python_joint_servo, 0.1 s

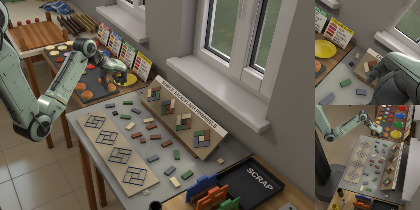R joints -29 4 120 -14 -89 26, 528 212 168, 1 7 -100, 100 0 1, 37, tips 20 18 149, 20 94 150, 8 52 90, -13 48 80. Torso joints 774. Base. Camera 51 -879 930, 44 67 -60, 84 -53 1
arm.servo_j([-0.503, 0.066, 2.100, -0.250, -1.552, 0.451])
arm.gripper.move(0.037)
arm.move_thumb(0.020, 0.018, 0.149)
arm.move_index(0.020, 0.094, 0.150)
arm.move_middle(0.008, 0.052, 0.090)
arm.move_ring(-0.013, 0.048, 0.080)
torso.move(0.774)
base.move(0.000, 0.000, 0.000)

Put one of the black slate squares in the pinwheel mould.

arm.servo_j([-0.505, 0.034, 2.108, -0.250, -1.530, 0.458])
arm.gripper.move(0.025)
arm.move_thumb(0.020, 0.026, 0.149)
arm.move_index(0.020, 0.086, 0.150)
